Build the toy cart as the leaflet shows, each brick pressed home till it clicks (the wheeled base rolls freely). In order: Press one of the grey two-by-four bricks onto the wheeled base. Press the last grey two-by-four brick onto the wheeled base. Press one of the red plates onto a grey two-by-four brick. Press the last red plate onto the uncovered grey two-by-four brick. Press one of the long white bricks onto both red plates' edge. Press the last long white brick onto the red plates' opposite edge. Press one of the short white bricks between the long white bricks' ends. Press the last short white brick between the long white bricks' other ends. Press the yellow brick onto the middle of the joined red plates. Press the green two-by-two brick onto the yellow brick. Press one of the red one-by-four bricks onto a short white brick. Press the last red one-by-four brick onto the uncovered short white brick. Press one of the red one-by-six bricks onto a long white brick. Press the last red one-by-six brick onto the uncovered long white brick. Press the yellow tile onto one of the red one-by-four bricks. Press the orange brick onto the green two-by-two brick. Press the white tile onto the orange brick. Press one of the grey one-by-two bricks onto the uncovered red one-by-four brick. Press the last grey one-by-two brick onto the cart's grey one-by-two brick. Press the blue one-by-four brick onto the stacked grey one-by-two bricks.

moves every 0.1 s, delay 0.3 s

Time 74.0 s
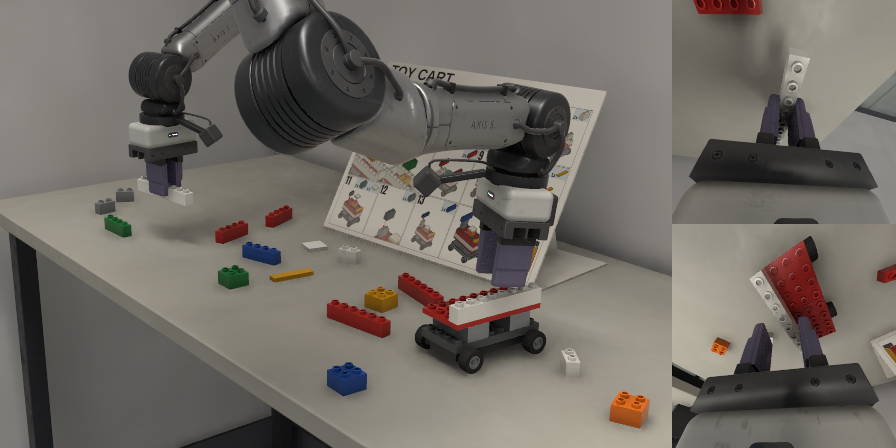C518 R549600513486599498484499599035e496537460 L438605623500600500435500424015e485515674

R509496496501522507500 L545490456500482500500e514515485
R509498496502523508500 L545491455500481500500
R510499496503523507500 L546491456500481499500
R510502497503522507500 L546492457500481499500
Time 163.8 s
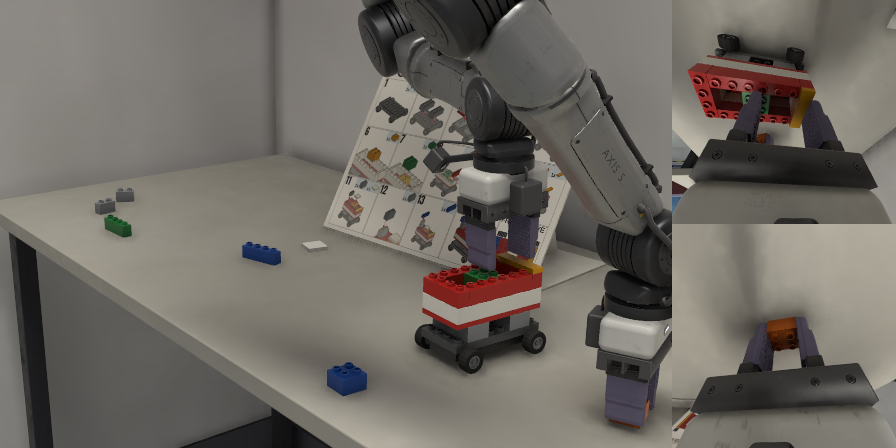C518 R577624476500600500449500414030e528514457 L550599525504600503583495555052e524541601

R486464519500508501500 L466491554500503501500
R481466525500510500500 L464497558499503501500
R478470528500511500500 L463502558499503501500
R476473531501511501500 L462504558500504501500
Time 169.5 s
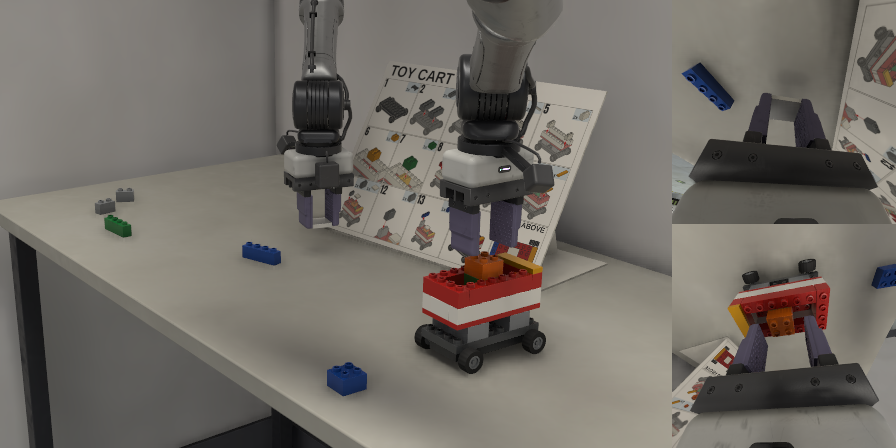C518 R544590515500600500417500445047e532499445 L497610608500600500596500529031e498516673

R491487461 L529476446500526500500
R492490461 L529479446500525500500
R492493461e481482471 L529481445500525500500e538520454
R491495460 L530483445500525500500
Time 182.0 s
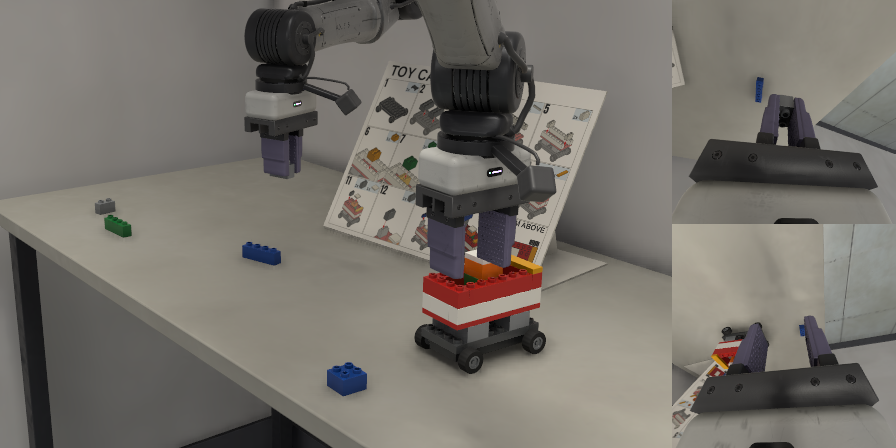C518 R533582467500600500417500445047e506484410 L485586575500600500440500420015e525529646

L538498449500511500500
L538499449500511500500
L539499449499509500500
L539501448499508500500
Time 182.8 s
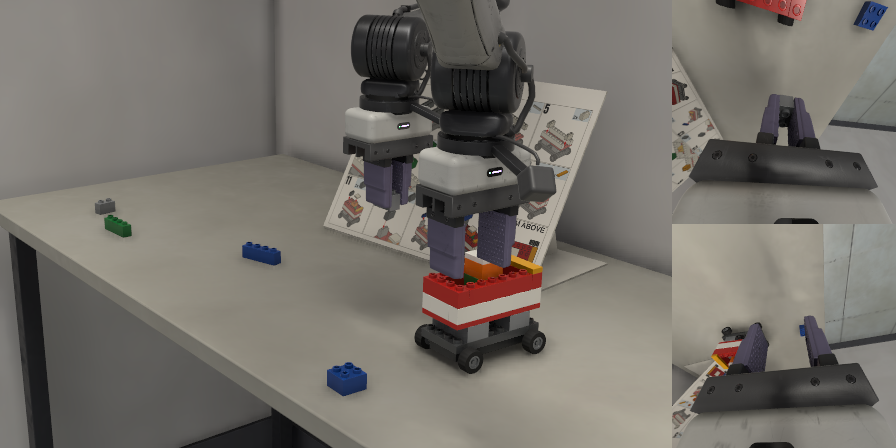C518 R533582468500600500417500445047e506484410 L521585527500600500418500443015e549526601

L511516486
L503514497
hold
L499502501
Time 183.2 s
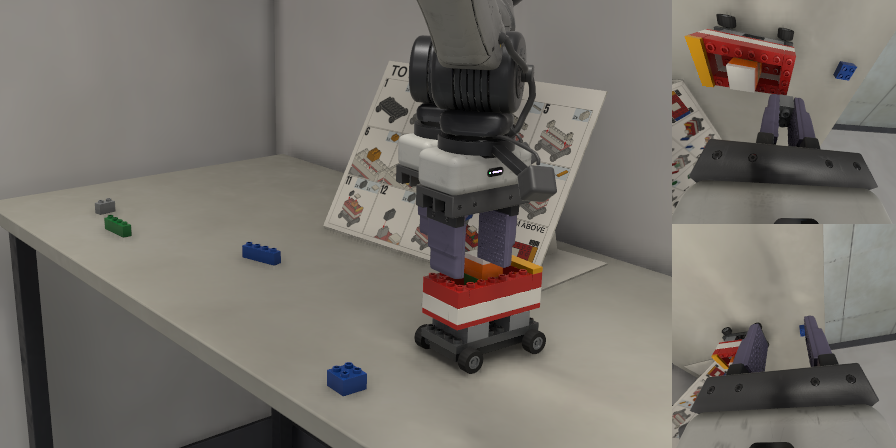C518 R533582467500600500417500445047e506484410 L532589512500600500416500445015e550524590

hold
hold
L500506500
L500511499
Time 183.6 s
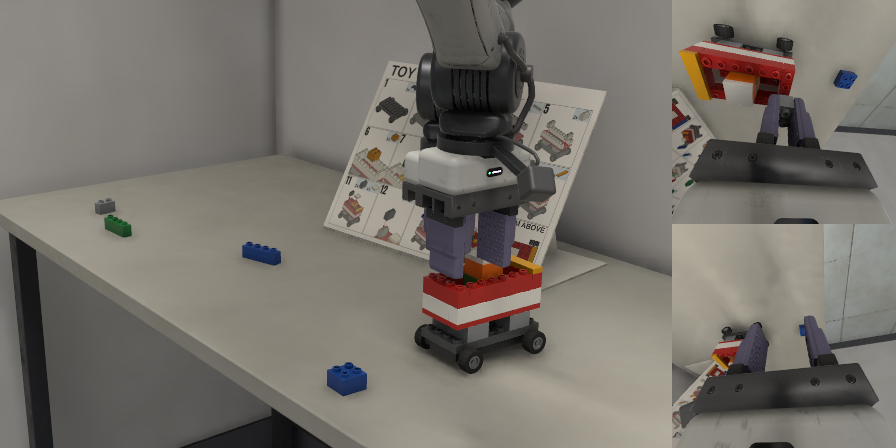C518 R533582468500600500417500445047e506483410 L533592511500600500416500445015e549525589

L499513499
L499512500
L500509500
L500506500
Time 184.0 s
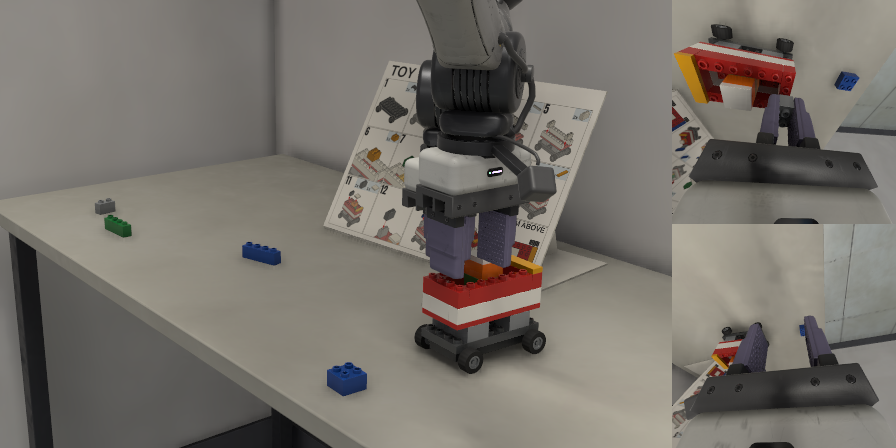C518 R533582467500600500417500445047e506483410 L533596511500600500416500445015e547526588

L500504500
L500504500
L500503500
L500502500
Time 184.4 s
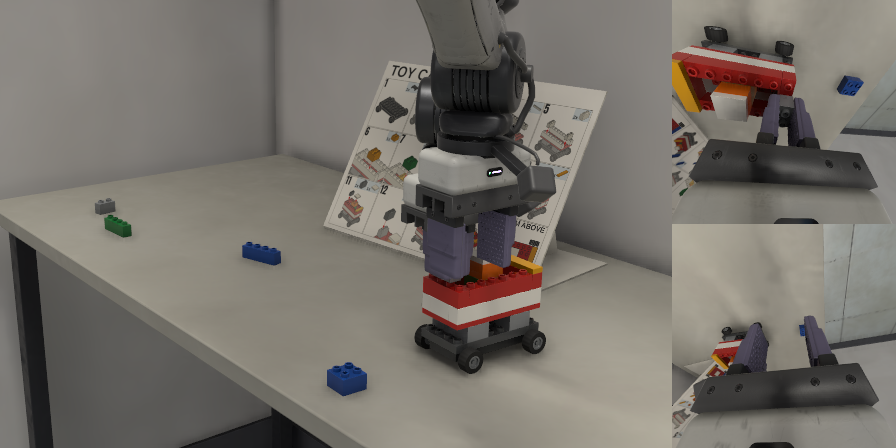C518 R533582467500600500417500445047e506483410 L533599511500600500416500445015e546527587

hold
L501501500
hold
hold
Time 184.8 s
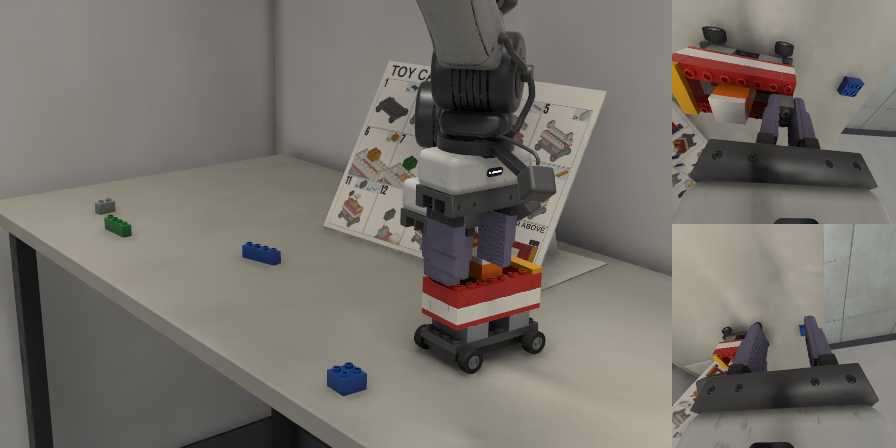C518 R533582468500600500417500445047e506483410 L533600511500600500416500445015e546527587

L500500500
hold
L500501500
L501504500
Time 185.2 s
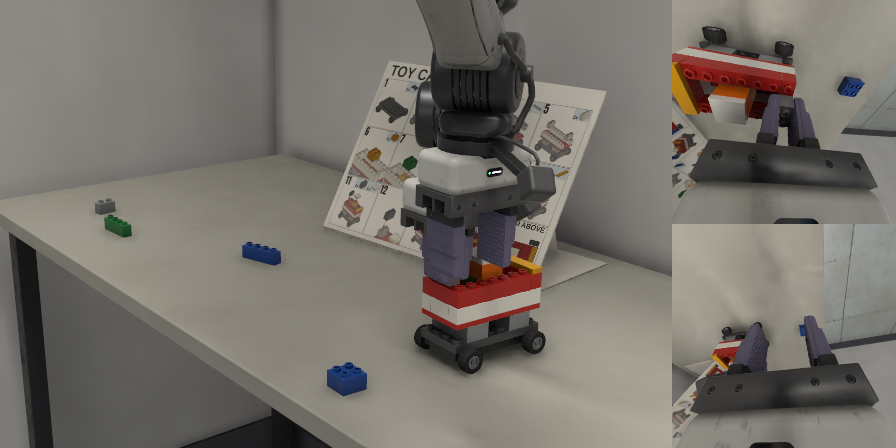C518 R533582468500600500417500445047e506484410 L533600511500600500416500445015e546527587

L501505500
L500505500
hold
hold
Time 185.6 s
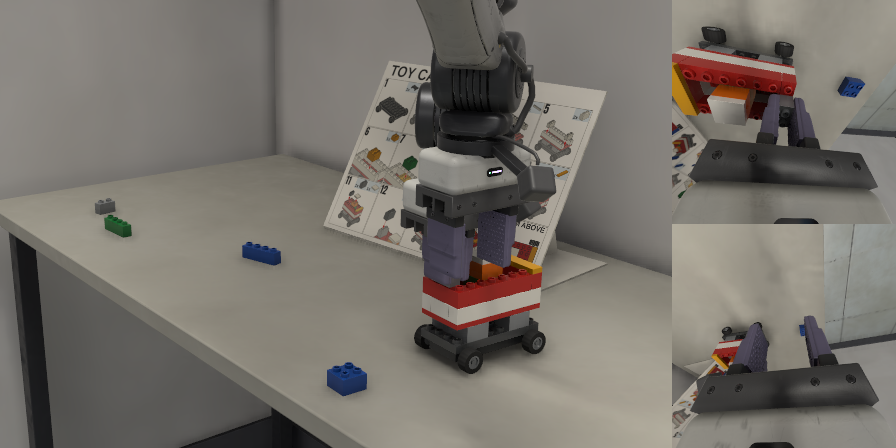C518 R533582468500600500417500445047e506483410 L533600511500600500416500445015e546527587

L501503500
L501501500
L501500500
hold
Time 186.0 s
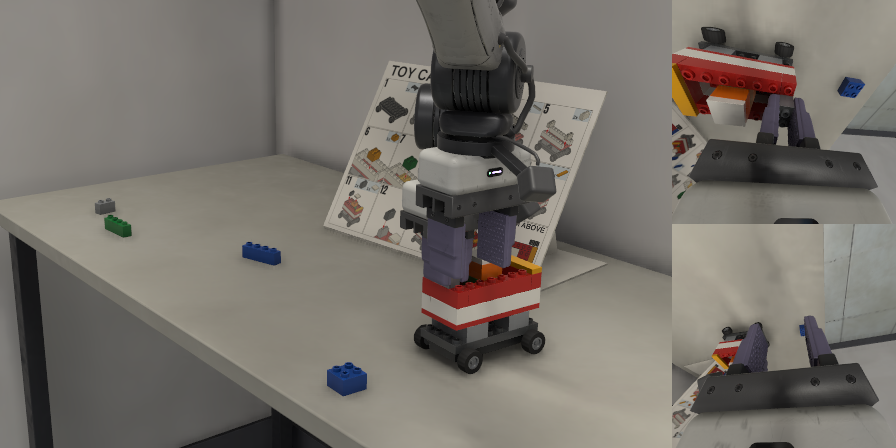C518 R533582468500600500417500445047e506484410 L533600511500600500416500445015e546527587

hold
hold
hold
L500500500500500500521
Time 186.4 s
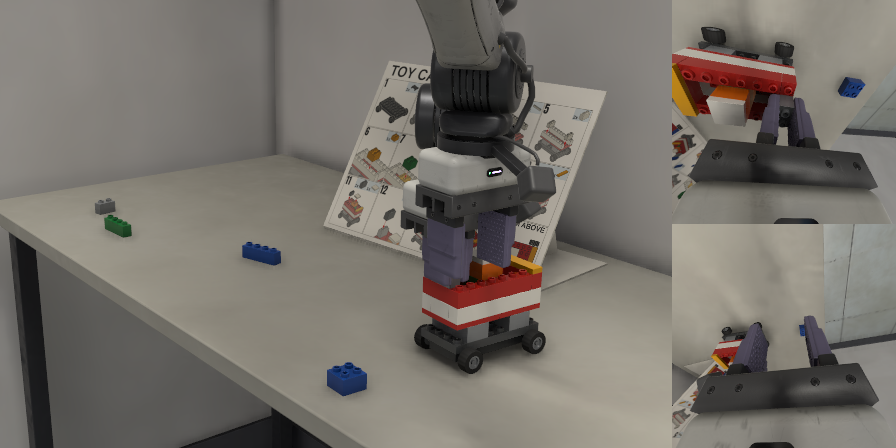C518 R533582468500600500417500445047e506484410 L533600511500600500416500445015e546527587

hold
hold
hold
hold
hold
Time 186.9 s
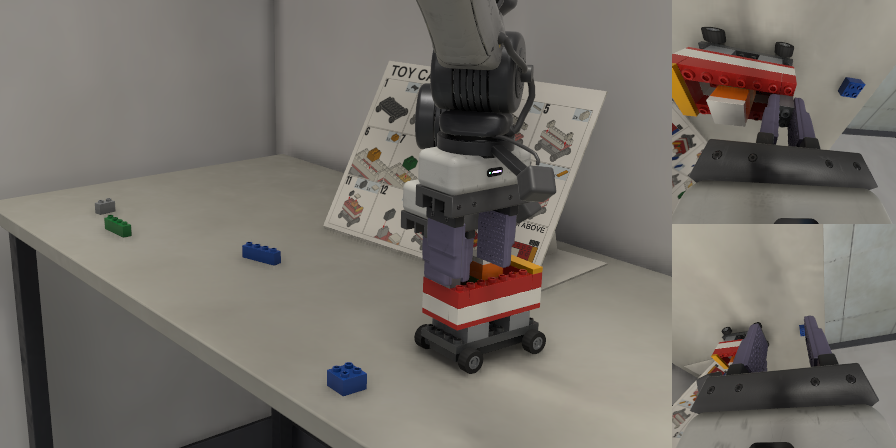C518 R533582467500600500417500445047e506483410 L533600511500600500416500445015e546527587

hold
hold
L500498500
L499490502
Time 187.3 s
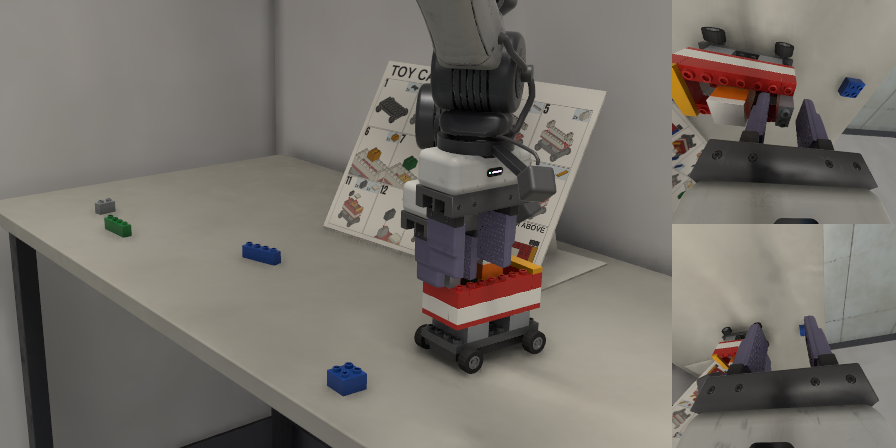C518 R533582467500600500417500445047e506483410 L533600511500600500416500445036e546527587

L494482508
L481478522500502500500
L468479536500505500500
L461485545500509500500e499504537
L458490548500512500500e496505537
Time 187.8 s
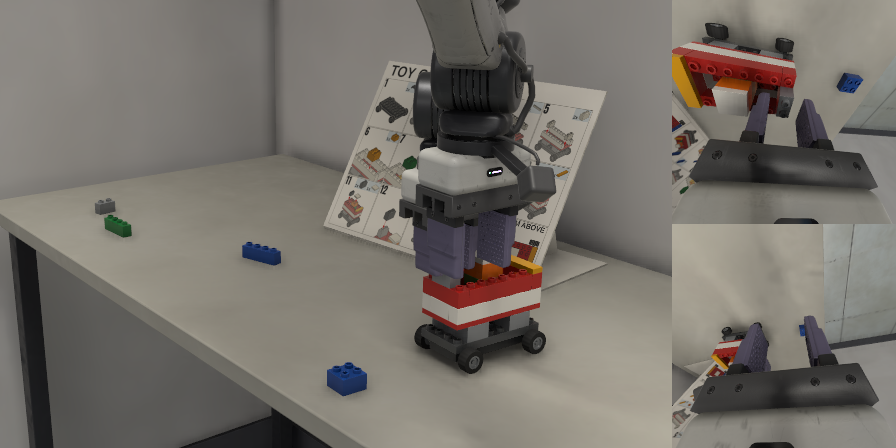C518 R533581467500600500417500445047e506483410 L532596512500600500416500445036e547526589

L456494549500513500500
L457497549501514500500
L457499550501515500500
L457500549500515501500
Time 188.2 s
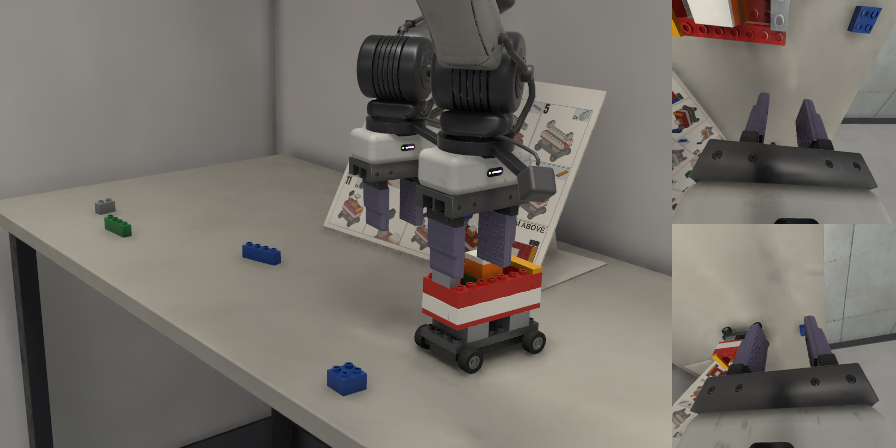C518 R533582468500600500417500445047e506484410 L516589530500600499410500456036e548527604

L457501549500514501500
L458501549501514500500
L457502549501514500500e483505526
L457503549500514500500e473507535
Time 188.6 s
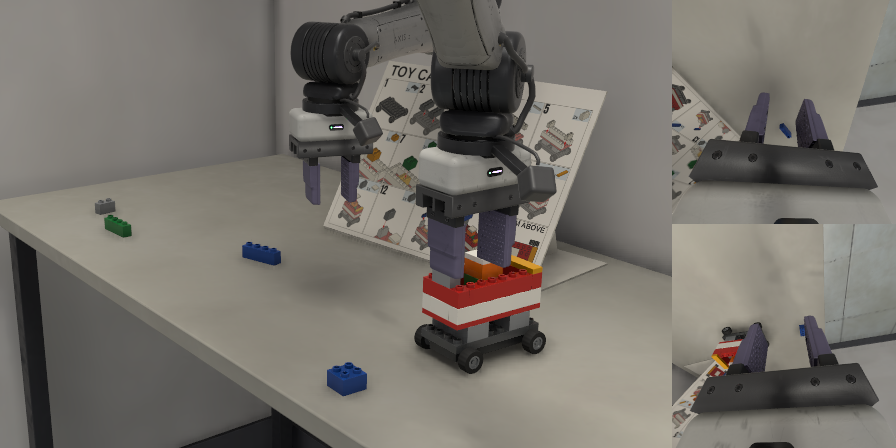C518 R533582467500600500417500445047e506484410 L497588552500600499403500476036e545528617

L457504549500514501500e464506543
L457505549501514500500e460503546
L458506549500514500500e461499543
L457506549500514500500e462494542
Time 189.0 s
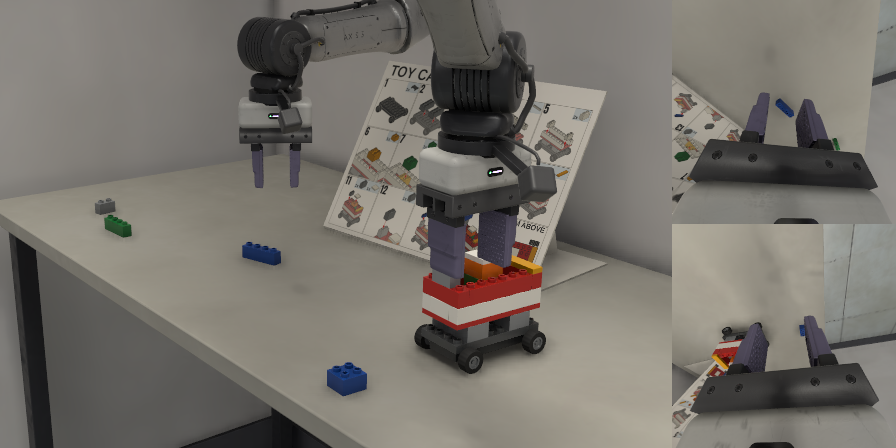C518 R533581467500600500417500445047e506484410 L479589573500600499400500497036e537530630

L458506548500514500500e465492536
L458507548500515500500e466489533
L459509548500514500500e466488532
L458509549500514500500e467488527
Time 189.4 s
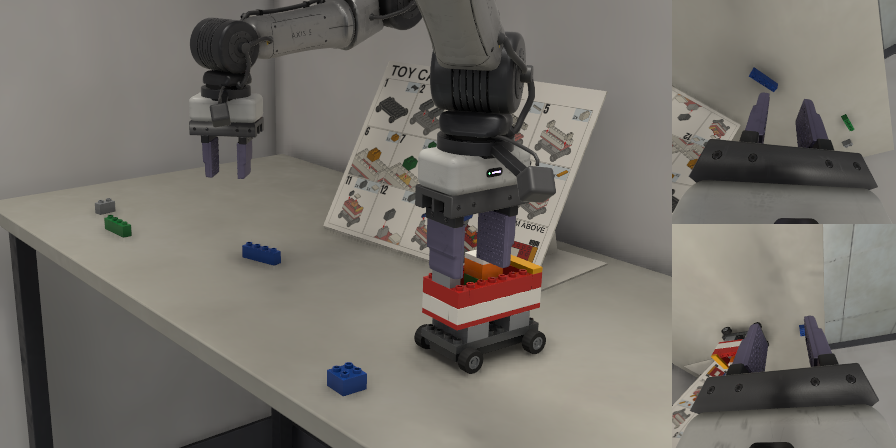C518 R533581468500600500417500445047e506483410 L458591597500600500402500521036e516529652

L458509549500514500500e467487524
L458510547500514500500e468487520
L458511548501514500500e468489516
L458513548501514500500e469492511
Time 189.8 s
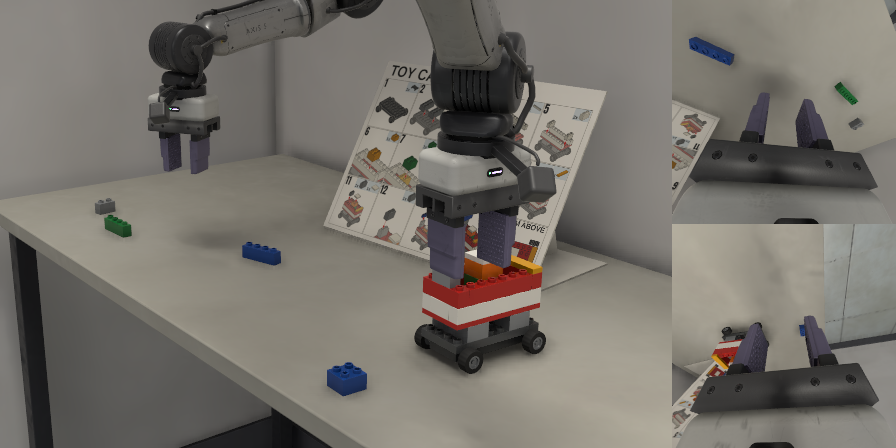C518 R533582468500600500417500445047e506484410 L442595616500600500408500540036e505525662

L459514547500513500500e469494507
L460516546500511500500e467495503
L460519546500508501500e464497499
L463523543500505501500e464502493
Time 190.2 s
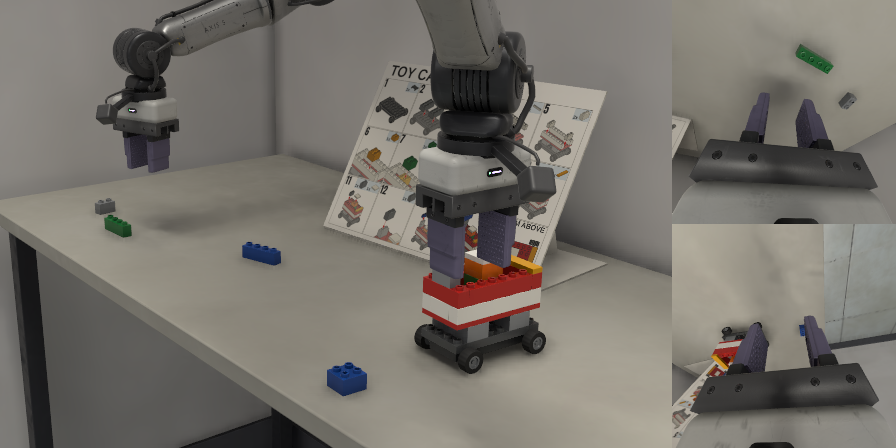C518 R533582468500600500417500445047e506484410 L421601639500600500420500560036e487520670

L471526534e467506488
L480526523e469504488
L490522511501500500500
L497515504
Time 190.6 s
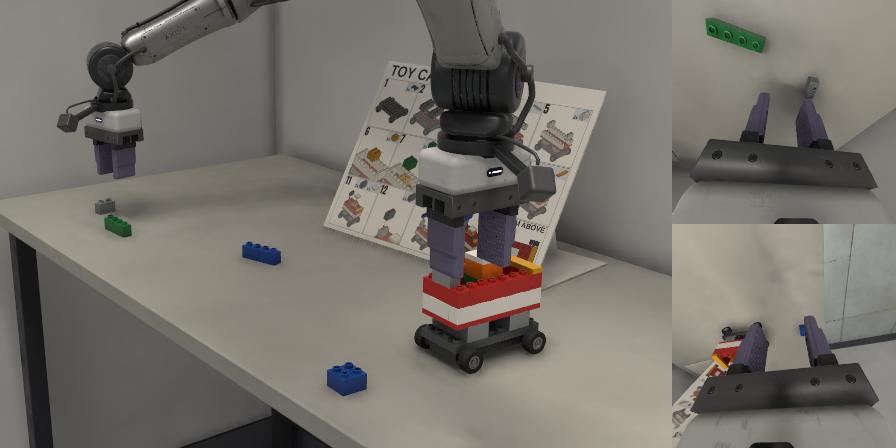C518 R533582468500600500417500445047e506484410 L405609658500600499427500569036e472521667

L502508499
L501502499
hold
hold
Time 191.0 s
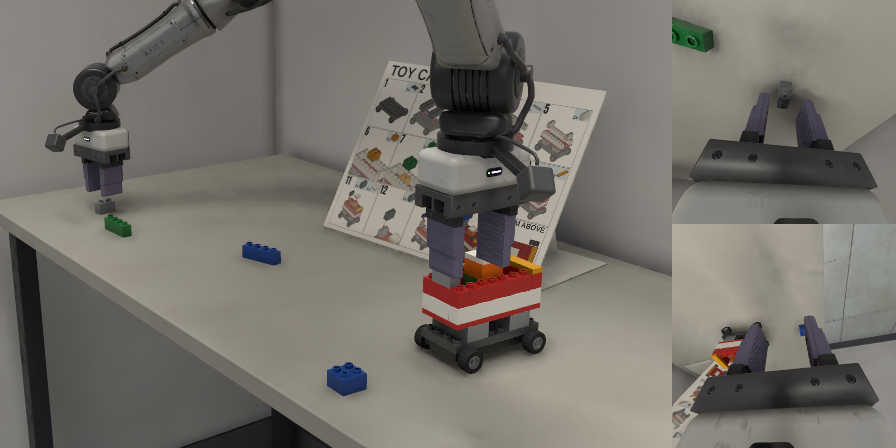C518 R533582468500600500417500445047e506484410 L401617663500600500428500569036e466522664

L500506501
L499511501500501500500
L499512500
L499510500
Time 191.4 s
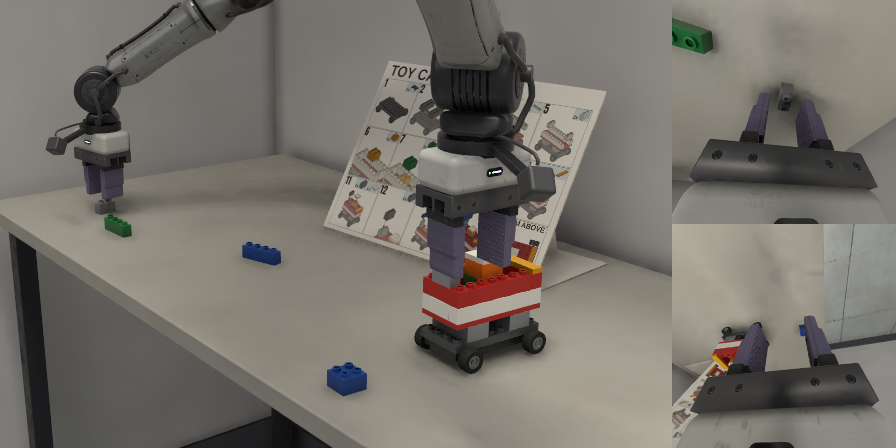C518 R533582468500600500417500445047e506484410 L401618663500600500428500569036e466522663

L500508501
L500506500
L500504499
hold
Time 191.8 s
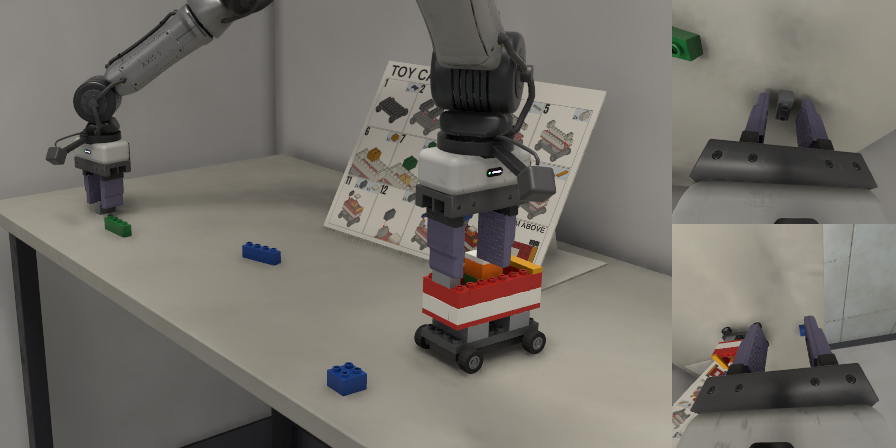C518 R533582467500600500417500445047e506484410 L401622663500600500428500570036e464524660

hold
hold
L500500500500500500464
hold
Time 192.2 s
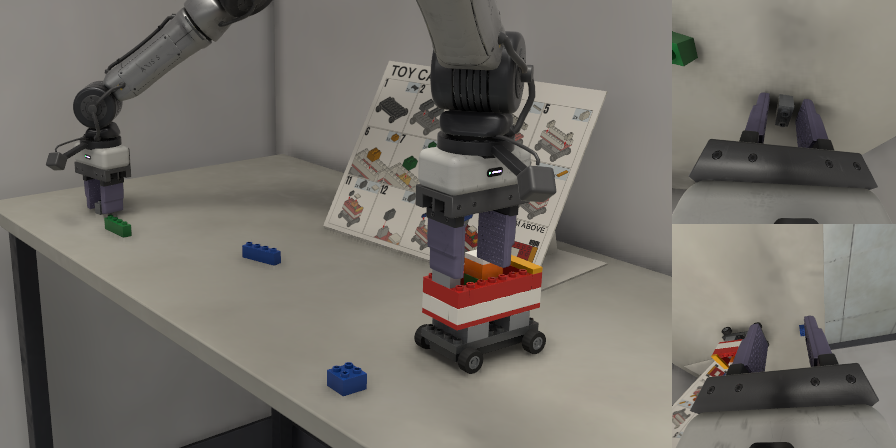C518 R533582467500600500417500445047e506484410 L400624663500600500428500570036e462525658

hold
hold
hold
hold
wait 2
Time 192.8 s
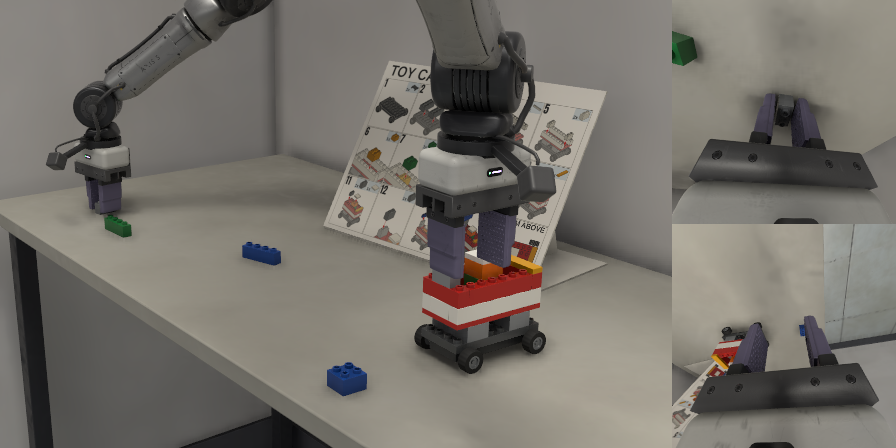C518 R533582467500600500417500445047e506484410 L400624663500600500428500570019e462525658

L501495500
L501486499
L508475493500499500500
L518466480500497500500
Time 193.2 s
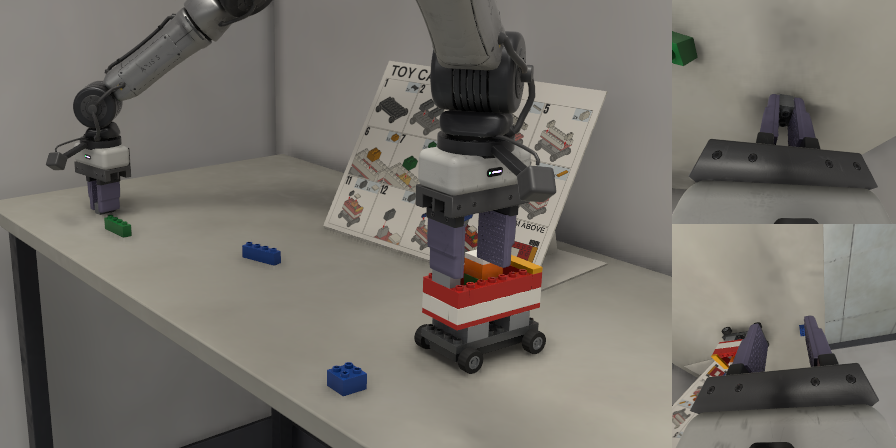C518 R533582467500600500417500445047e506484410 L400624663500600500428500570015e462525658

L529464468500494500500
L536467459499490499500
L540473454499487499500
L541477452499486500500
